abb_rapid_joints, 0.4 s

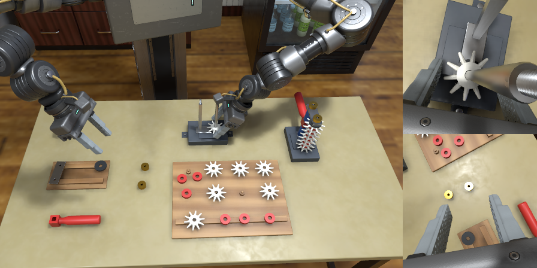R joints 110 60 -105 125 -56 6 -83, 485 -262 999, 25 43 -87, 87 -50 0, 47. L joints 86 32 -118 120 -36 -5 -115, 380 87 806, -13 -48 -86, -97 26 0, 66. Torso joints 706. Base. Camera 1020 -176 1672, -57 19 -80, 29 96 2
T_ROB_R: MoveAbsJ [109.5,60.4,-104.8,124.7,-56.4,6.4,-82.7], vmax, fine, tool0;
T_ROB_R: g_MoveTo 46.9;
T_ROB_L: MoveAbsJ [86.4,31.6,-118.3,119.7,-36.4,-5.1,-115.3], vmax, fine, tool0;
T_ROB_L: g_MoveTo 65.7;
Set_torso [706.4];
Set_base [0.0,0.0,0.0];

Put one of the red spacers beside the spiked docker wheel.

T_ROB_L: MoveAbsJ [96.9,33.0,-115.0,126.8,-40.2,0.2,-105.5], vmax, fine, tool0;
Set_base [0.1,0.0,0.0];
